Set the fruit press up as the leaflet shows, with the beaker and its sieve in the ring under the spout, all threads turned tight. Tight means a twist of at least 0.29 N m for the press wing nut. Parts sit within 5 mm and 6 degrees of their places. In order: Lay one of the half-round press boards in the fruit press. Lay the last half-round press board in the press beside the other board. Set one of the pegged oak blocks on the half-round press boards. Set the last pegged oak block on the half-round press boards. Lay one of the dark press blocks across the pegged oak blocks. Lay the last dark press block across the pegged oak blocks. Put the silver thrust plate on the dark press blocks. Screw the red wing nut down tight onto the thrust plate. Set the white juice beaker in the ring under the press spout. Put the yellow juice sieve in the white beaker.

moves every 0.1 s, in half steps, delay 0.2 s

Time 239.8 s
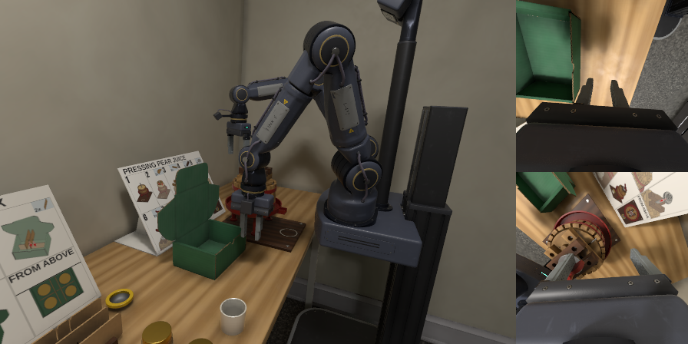C514 R484553517501600500437501578105e559477540 L501595426500600500593500464032e538470405

R575502466500454500500
R555504427500454500500
R540508391500450496500
R501506376497450499500
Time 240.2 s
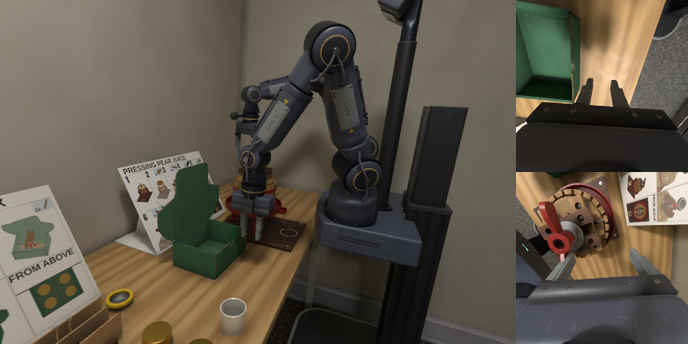C514 R494552516498600502417497556099e566471542 L501595426501600500593499464032e537470405

R447500403497454499500
R416504443497454499500
R410502479498456501500
R429500522498458501500
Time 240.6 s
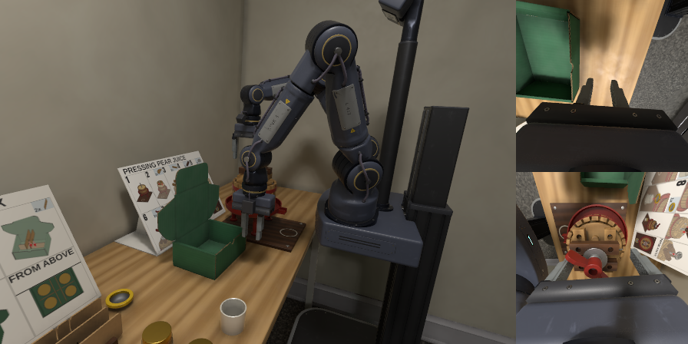C514 R491553493501600501402501521105e554480531 L501595425500600500593500464032e537470405

R454500551498456501500
R496500564499456503500
R537500562499456503500
R574500533500456500500
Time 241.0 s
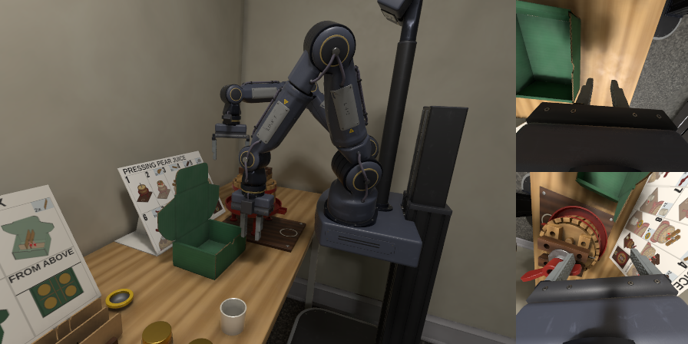C514 R478554499501600500401501487105e548486535 L501595426500600500593500464032e538470405

R594498502500456500500
R589498472500456500500
R566502462500460500471
R540504470499474498500
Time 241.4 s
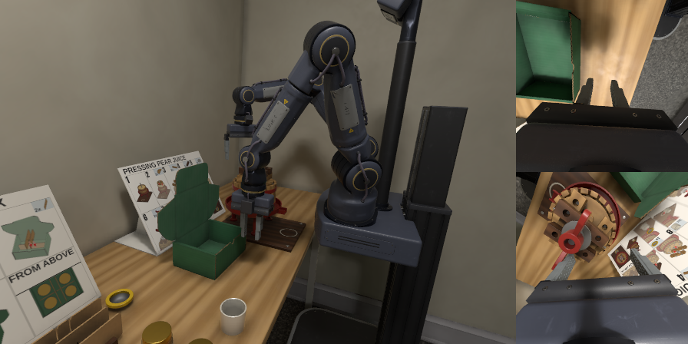C514 R493554503500600500410500456104e559477543 L501595426500600500593500464032e538470405

hold
hold
hold
hold
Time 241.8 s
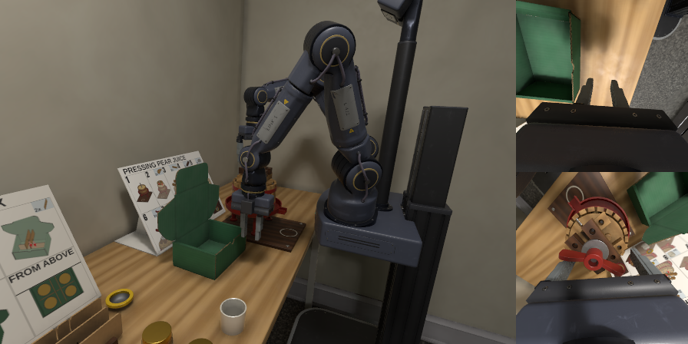C514 R499554498501600500419501442094e560476543 L501595426500600500593499464032e537470405

hold
hold
R513498509501542502500
R522498519501586502500
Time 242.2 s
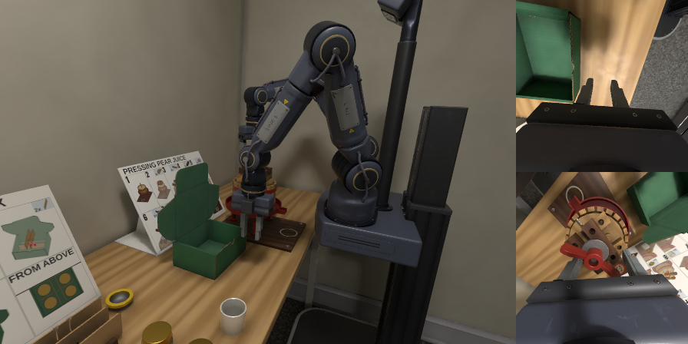C514 R499554498501600500418501442075e560476543 L501595426500600500593500464032e537470405

R520498516500602500500
R509498506500602500500
R503498501502602499500
R503498501503602501500
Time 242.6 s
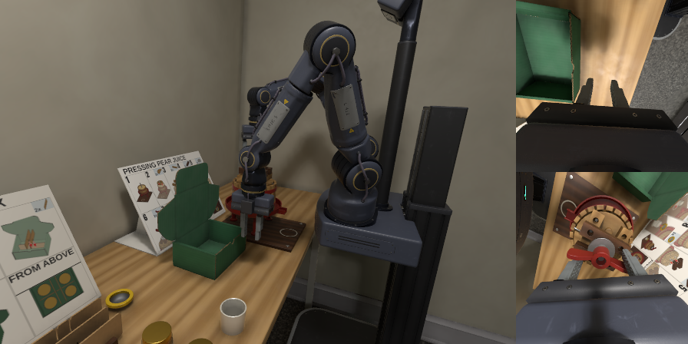C514 R502554501500600500400500500075e565472540 L501595426500600500593500464032e537470405

R502498499501602502500
R503498501500604500500
R503498501500602500500
R501498502501594502500
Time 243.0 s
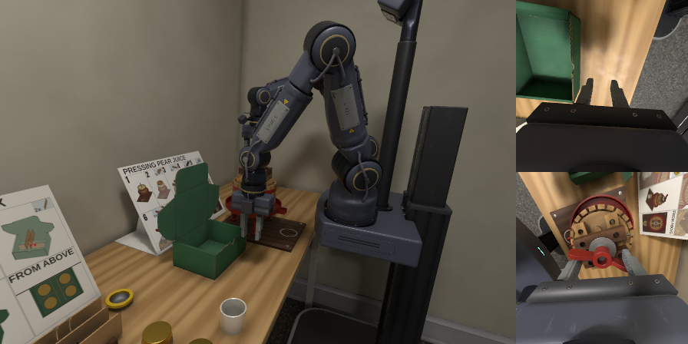C514 R502554500501600501429500571075e567470535 L501595426500600500593499464032e537470405

R501498502501570502500
R503498501500538500500
R503500501500524500500
R504500502500520500500
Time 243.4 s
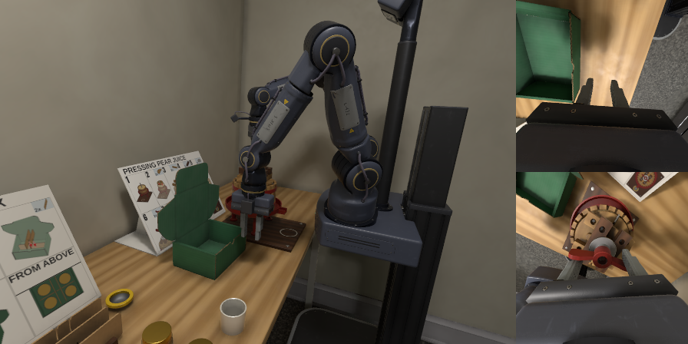C514 R502554500500600501482499598075e569469531 L501595426500600500593500464032e537470405

R504500502500520500500
R504498502500522500500
R503498501500522500500
R503498501500522500500
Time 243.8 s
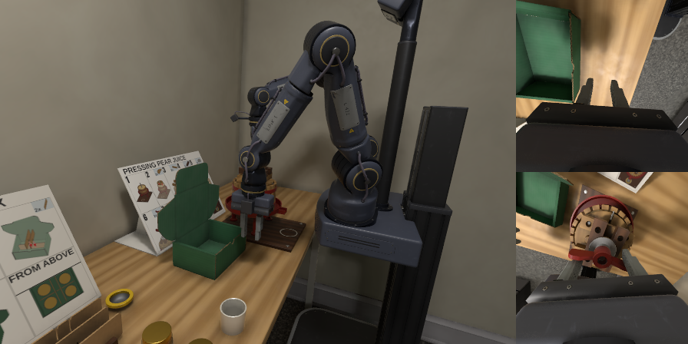C514 R502554500501600501498499600075e569468530 L501595426500600500593499464032e537470405

R503498501500522500500
R503498501500522500500
R503498501498522501500
R503498501498522501500
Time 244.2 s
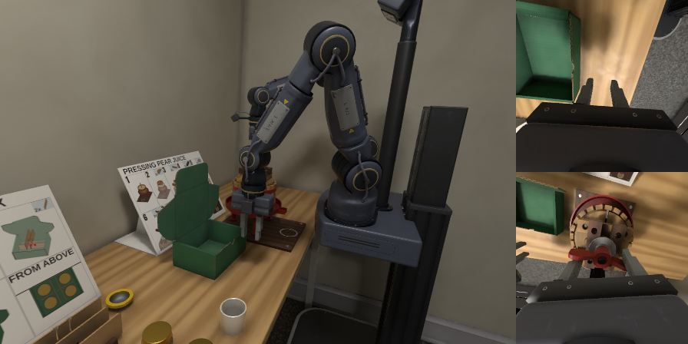C514 R502554500501600501515499599075e569468529 L501595426500600500593499464032e537470405

R503498501500524500500
R503498501500522500500
R503498501500516500500
R503498501500512500500
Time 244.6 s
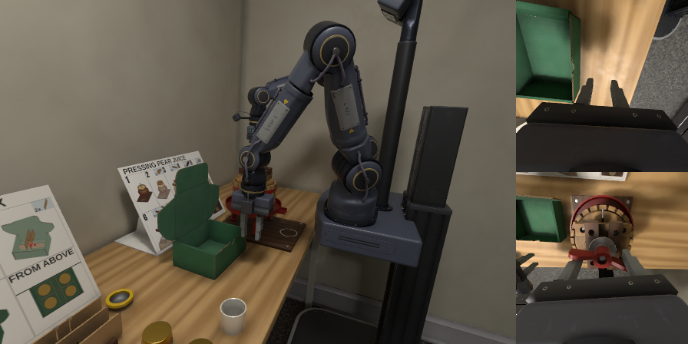C514 R502554500500600500531500595075e570468528 L501595426500600500593499464032e537470405

R503498501500496500500
hold
hold
hold
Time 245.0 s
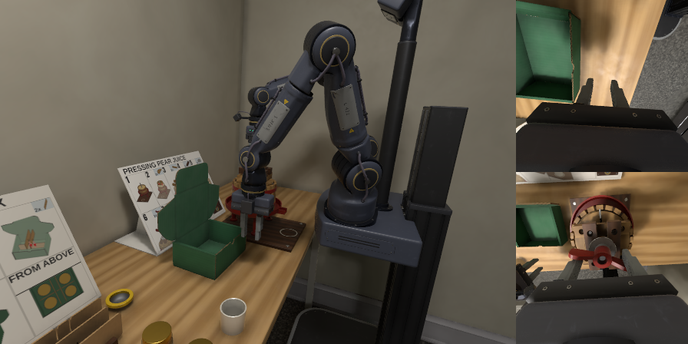C514 R502554500500600500533500595075e570468528 L501595426500600500593500464032e537470405

hold
R504472502
R503442501
R503418501
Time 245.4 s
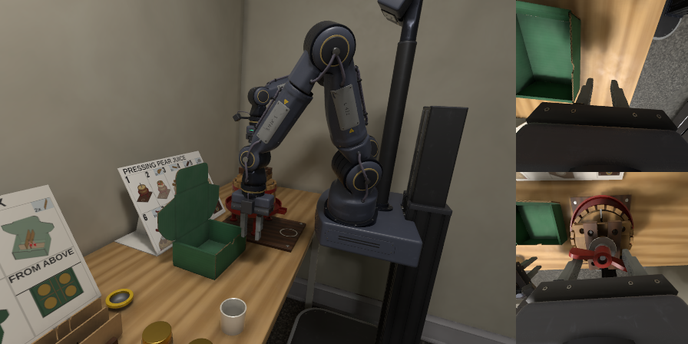C514 R502552500501600500533499594075e571467528 L501595426500600500593499464032e537470405

R503408501
R503412501
R503430501498500501500
R501460502
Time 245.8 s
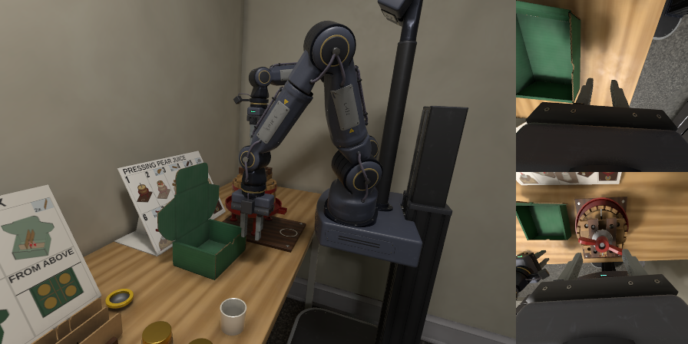C514 R502533500500600500533500594075e575465528 L501595426500600500593500464032e537470405

R501484502
R503496501
hold
hold
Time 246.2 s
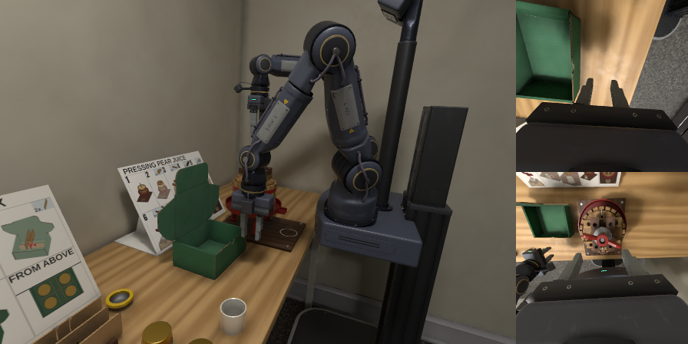C514 R502528500500600500533500594075e575465529 L501595426500600500593499464032e537470405

B500501500
B497508500
B491522501
B485535501
B482544501
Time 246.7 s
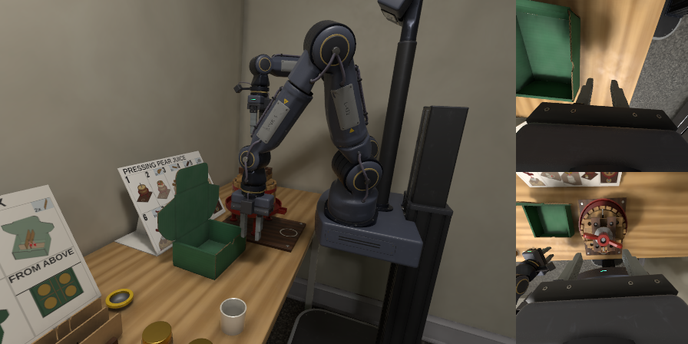C514 R502528497500600499533501594075e575465524 L501595422500600499593499464032e537470400

R502498496 B480547501
B482543501
B486535501
B492520500
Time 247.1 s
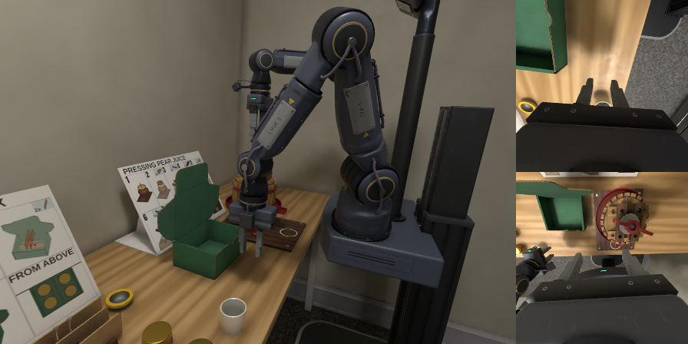C514 R502528473500600500533500595075e575465502 L501595399500600500593500464032e538470379

hold
hold
hold
hold
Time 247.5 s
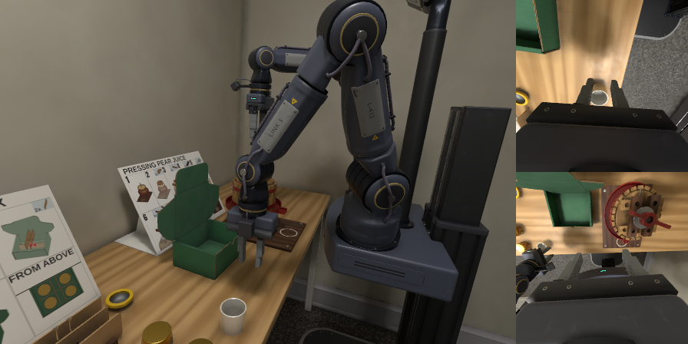C514 R502528469500600499533501595075e575465497 L501595394500600499593499464032e538470374

hold
hold
hold
R507490522 L497498488500496500500
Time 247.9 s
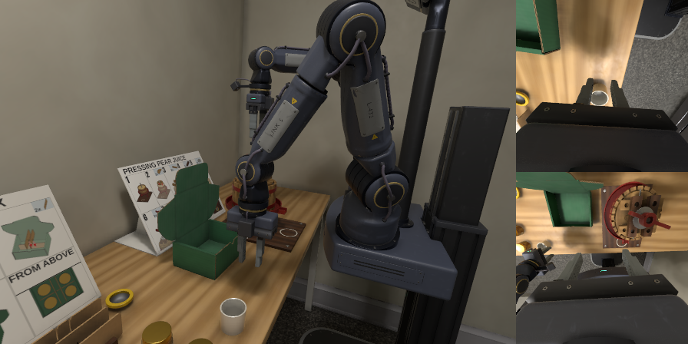C514 R502528468500600500533500595075e575465497 L501595394500600500593500464032e538470374

R512484545 L490502469500490500500
R518488576 L483520447500480500500
R524494601 L476538432501472502540
R525494610 L474542433499474503540
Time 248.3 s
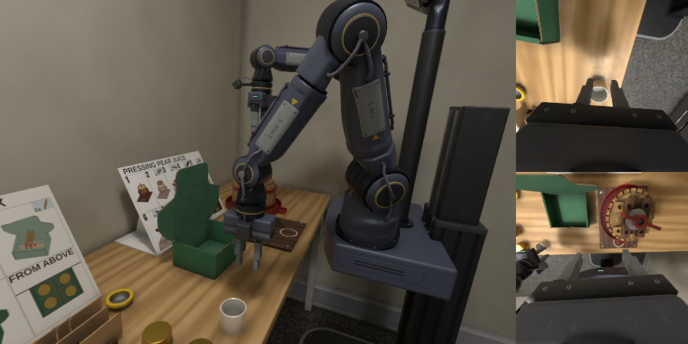C514 R504526478500600500533500595075e579464502 L499597387501600500596499472032e536472372

R524494608 L480540442498480501540
R520498594 L489532464500488500534
R516502577 L495526484
R513510554 L498514494
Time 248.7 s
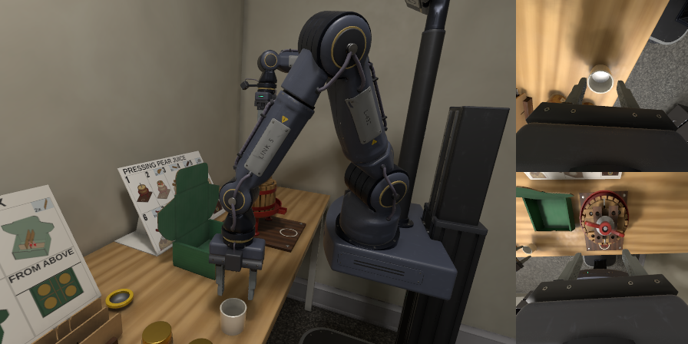C514 R509525500500600499533501595075e587462511 L494606375501600500599499487071e529478367

R509514532 L502504499498500501500
R506510513
hold
hold
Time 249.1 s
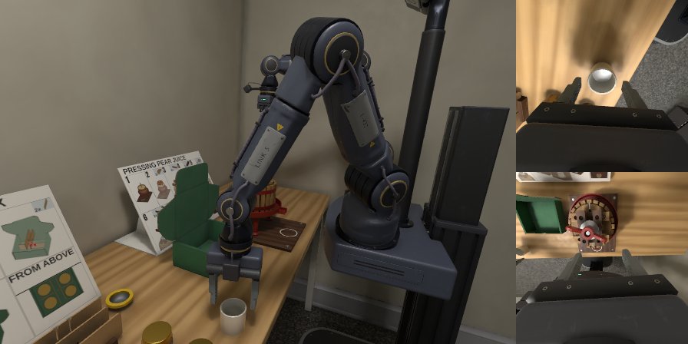C514 R510528508500600499533501595075e589462514 L493609374500600500599500487076e527480367

R503498501
L503500501
L503514501
L503530501
L500532500
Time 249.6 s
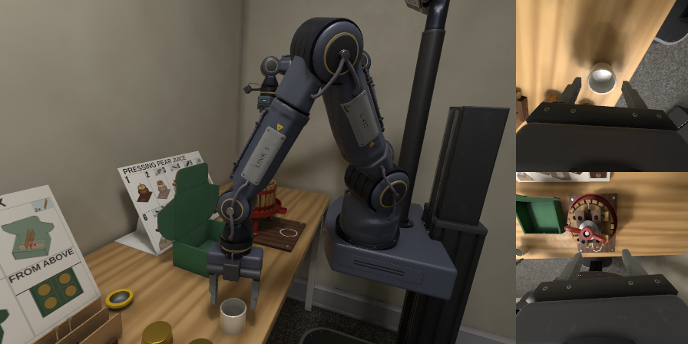C514 R511528508500600500533500595075e589462514 L494610374500600500599500488076e526480367

L500528500500500500460
L503516501500500500460
L503506501501500502460
L503500501
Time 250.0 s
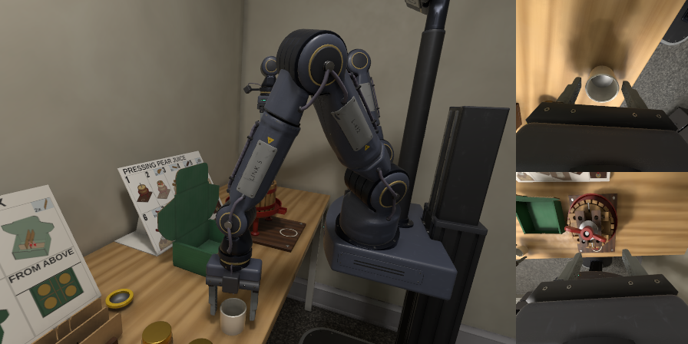C514 R510528508500600500533500595075e589462514 L493616374500600500599500488076e521485367

hold
hold
hold
L501498502500500500460
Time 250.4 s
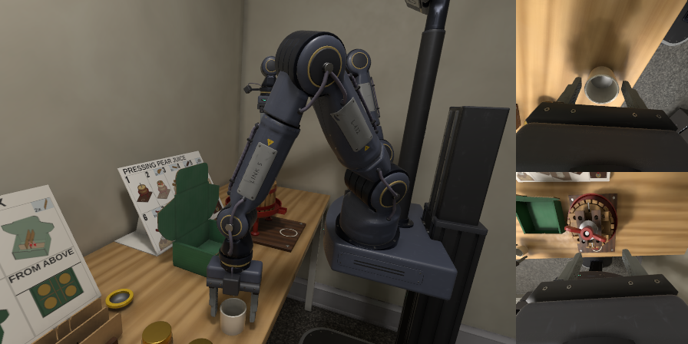C514 R510528508500600500533500595075e589462514 L493616374500600500599500488060e521485367

L503498501500500500490
L503498501500500500490
L503498501500500500490
hold
L502496503
L510482515500498500500
L519468530500494500500
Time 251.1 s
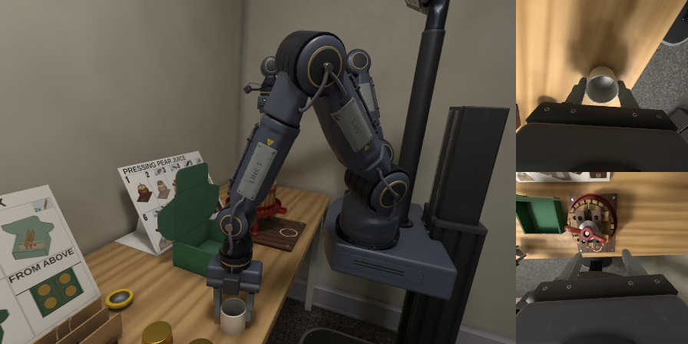C514 R510528508500600500533500595075e589462514 L494616374500600500599500488056e521485367

L535460558500486500500
L545456582500478500500
L551458598499472498500
L555464609499464498500
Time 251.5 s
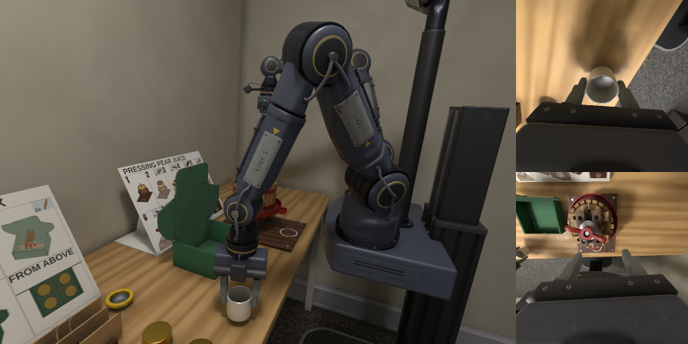C514 R510528508500600500533500595075e589462514 L499610384500600500600500495056e526477375

L557474611500460500500
L558480610500458500500
L561486611502456499500
L564490611502456499500
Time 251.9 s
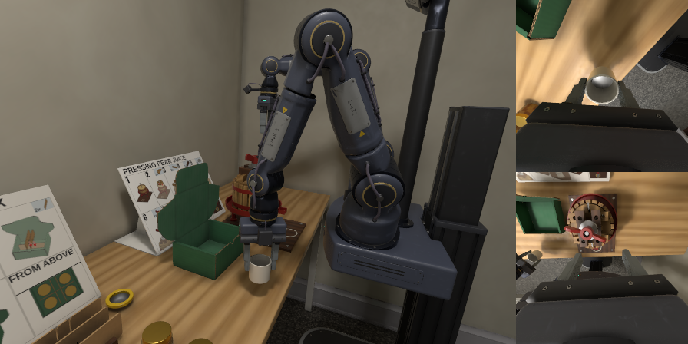C514 R510528508500600500533500595075e589462514 L511603407500600500597500523056e530469393

L567498609500458500500
L570504607500462500500
L572506606502462499500
L572510606503462501500
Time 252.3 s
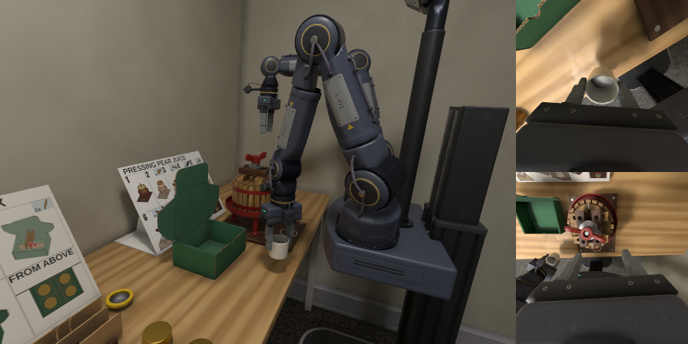C514 R510528508500600500533500595075e589462514 L525602431500600499585501553056e536467417

L573514607503464501500
L569514605502466499500
L561514606503466498500
L549514606503466498500
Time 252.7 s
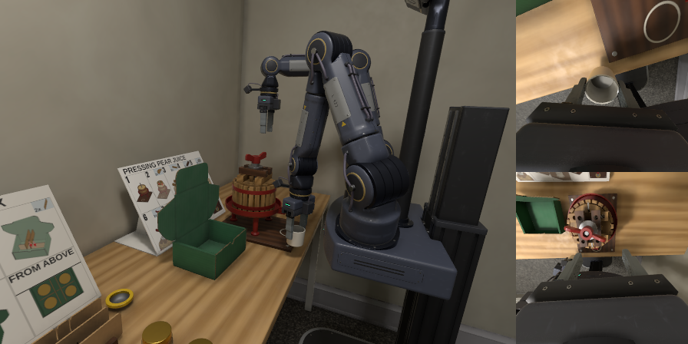C514 R511528509500600500533500595075e589462514 L541604453499600499567501574056e549470439

L524512601502468499500
L498508589502472499500
L471504570502480499500
L455504548502486499500
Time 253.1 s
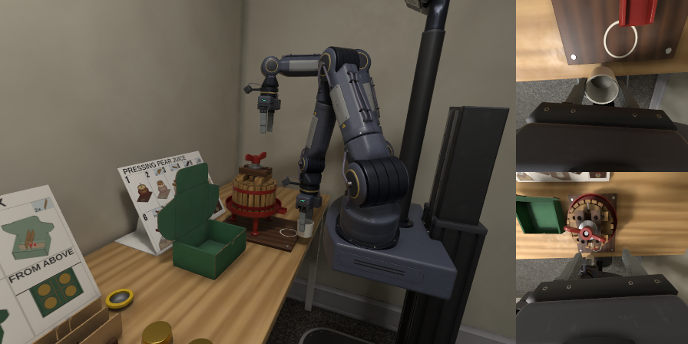C514 R511528509500600500533500595075e589462514 L549607476499600499546501589056e557475452

L461510527502490499500
L477514512
L490508504
hold
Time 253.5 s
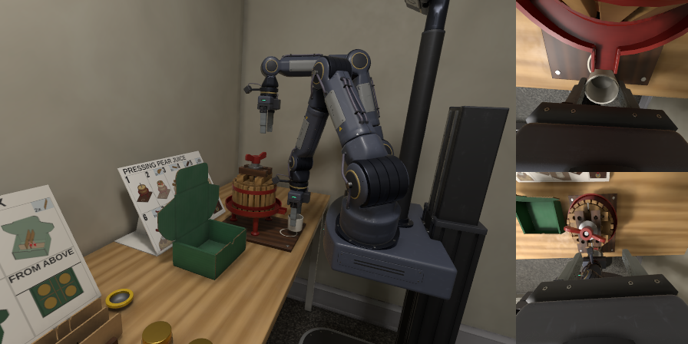C514 R510528509500600500533500595075e589462514 L541609485501600500537500593056e551480455

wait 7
L501500497
hold
L501498497
hold
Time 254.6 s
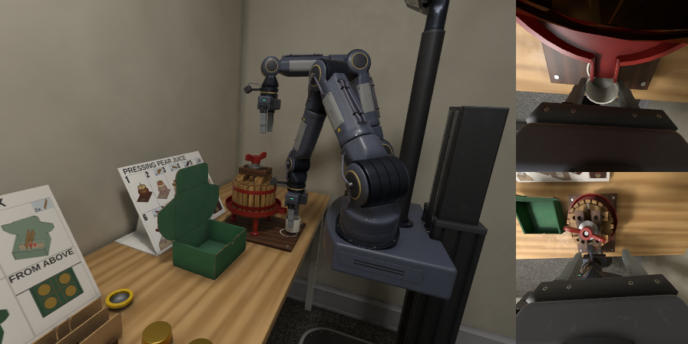C514 R511528509500600499533501595075e589462514 L540610485500600500538500593056e551480455

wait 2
L497500499
L491502501
L489504502
L494506502
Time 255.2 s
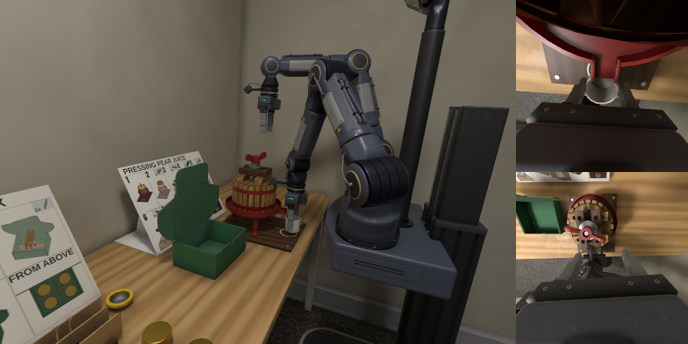C514 R511528509500600499533501595075e589462514 L539610485500600500538500593056e550480455

L496506500
L494506502
L496506500
L499508498
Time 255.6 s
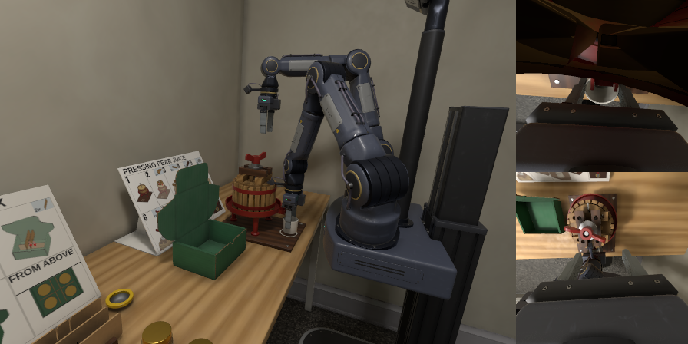C514 R511528509500600499533501595075e589462514 L538612486500600500538500593056e549482456

L502510499
L502508499
L502498499
hold
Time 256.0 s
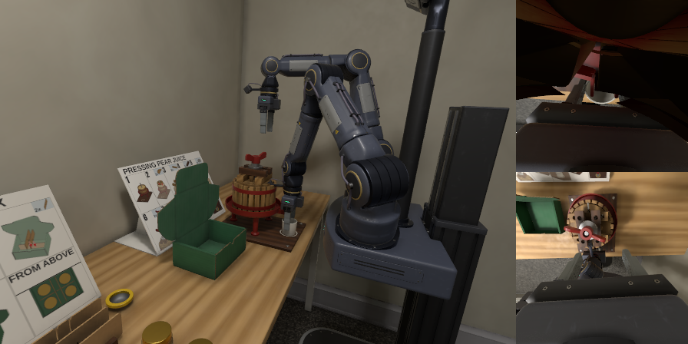C514 R511528509500600500533500595075e589462514 L537613486500600500538500593056e549483457

hold
hold
hold
hold
L501498497500500500513
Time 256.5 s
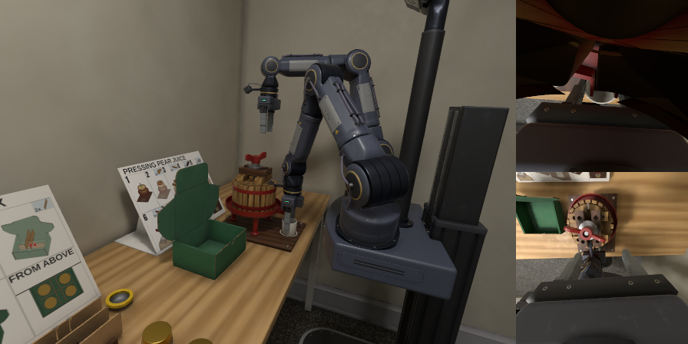C514 R511528509500600499533501595075e589462514 L537613486500600500538500593056e548483457

hold
hold
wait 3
L502500499
hold
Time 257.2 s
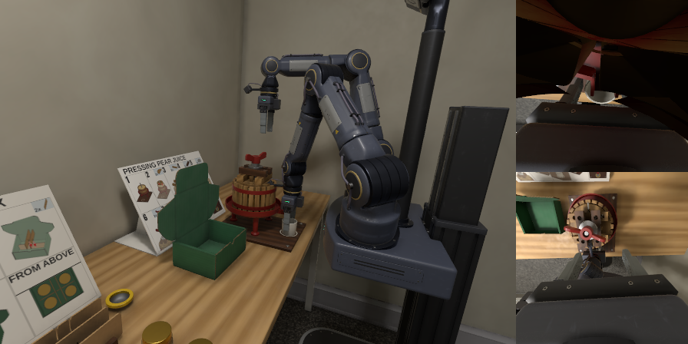C514 R511528509500600499533501595075e589462514 L537613486500600500538500593069e548483457

hold
L502494499
L502466499
L503436493500504500500
L504424483500512500500
L498426468500520500500
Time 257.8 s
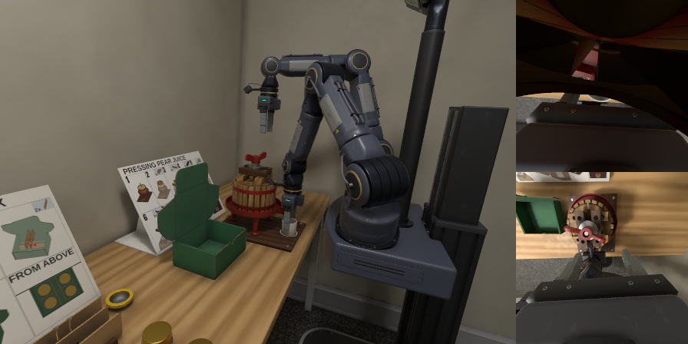C514 R511528509500600499533501595075e589462514 L537608486500600500538500592069e550478452

L476444440500528500500
L450466414500532500500
L430480402500530500500
L418484398498526501500
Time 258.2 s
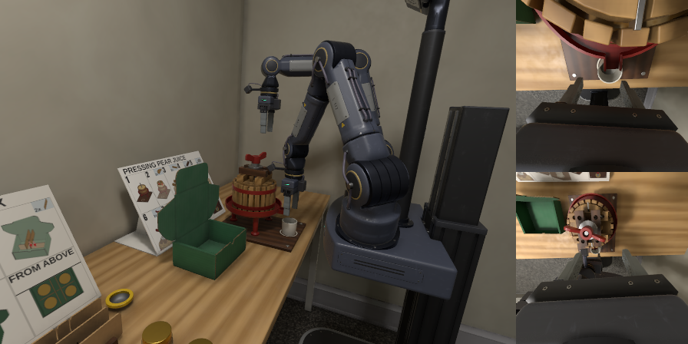C514 R511528509500600499533501595075e589462514 L534595476500600500553499585069e547469435

L412488399498524501500
L413490401500522500500
L409492399500522500500
L408494400499524503506
